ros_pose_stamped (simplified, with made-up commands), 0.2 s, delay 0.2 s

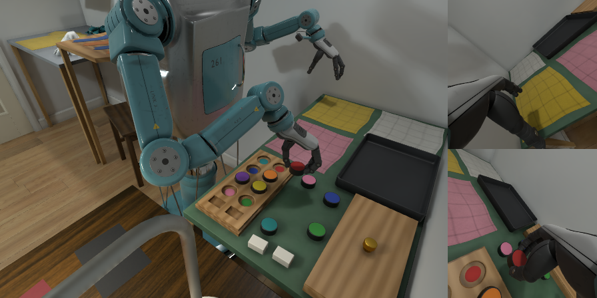R 428 -77 81, 0 0 -100, 97 23 0, 35, tips 15 21 124, 21 71 125, 4 71 125. L 333 460 144, 0 0 -100, -100 0 0, 96, tips 15 12 123, 21 -106 124, 4 -106 125. Base. Camera 554 -647 552, -43 67 -60, 84 54 -1
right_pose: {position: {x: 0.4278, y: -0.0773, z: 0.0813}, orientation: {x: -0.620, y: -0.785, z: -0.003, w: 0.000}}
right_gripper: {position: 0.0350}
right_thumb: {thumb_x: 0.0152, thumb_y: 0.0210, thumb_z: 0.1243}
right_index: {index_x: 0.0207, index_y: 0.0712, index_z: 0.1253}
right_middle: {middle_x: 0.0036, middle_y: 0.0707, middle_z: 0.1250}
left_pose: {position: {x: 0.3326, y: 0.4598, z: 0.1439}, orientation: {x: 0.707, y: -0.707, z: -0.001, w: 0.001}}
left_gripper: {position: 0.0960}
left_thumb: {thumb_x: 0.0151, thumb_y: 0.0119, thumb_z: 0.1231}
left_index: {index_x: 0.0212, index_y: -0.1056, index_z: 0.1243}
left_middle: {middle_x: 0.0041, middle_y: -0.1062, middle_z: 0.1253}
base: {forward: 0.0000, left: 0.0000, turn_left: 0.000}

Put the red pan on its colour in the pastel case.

right_pose: {position: {x: 0.3722, y: -0.0428, z: 0.0692}, orientation: {x: -0.613, y: -0.790, z: -0.003, w: 0.000}}
right_gripper: {position: 0.0201}
right_thumb: {thumb_x: 0.0162, thumb_y: 0.0319, thumb_z: 0.1224}
right_index: {index_x: 0.0210, index_y: 0.0644, index_z: 0.1235}
right_middle: {middle_x: 0.0038, middle_y: 0.0669, middle_z: 0.1240}
left_pose: {position: {x: 0.3326, y: 0.4597, z: 0.1440}, orientation: {x: 0.707, y: -0.707, z: -0.001, w: 0.001}}
